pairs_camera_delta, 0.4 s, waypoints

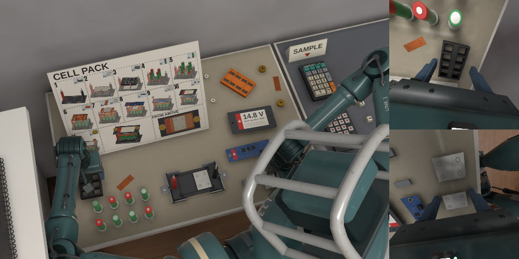R 241 140 1413, -2 44 90, 26 87 -42, 70. L -312 140 1369, -2 45 89, -98 17 -11, 78. Base. Camera 2144, 2 -44 -90

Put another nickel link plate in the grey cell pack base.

R: position x=+0 y=+1 z=+1 rotation rx=+0.2 ry=+0.0 rz=-0.2 grip=-22 | L: position x=+0 y=+0 z=+0 | base forward=-1 left=+0 turn_left=+0.0
